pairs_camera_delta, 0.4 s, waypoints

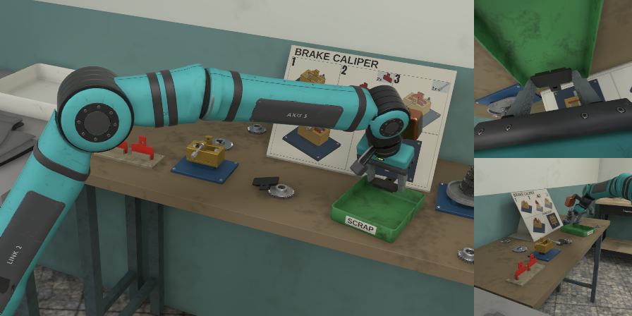R 335 51 1294, 22 63 74, -81 -31 50, 61. Camera 699, 5 -89 -46

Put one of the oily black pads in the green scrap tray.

position x=-1 y=+28 z=+14 rotation rx=+0.0 ry=-0.1 rz=-0.2 grip=-10
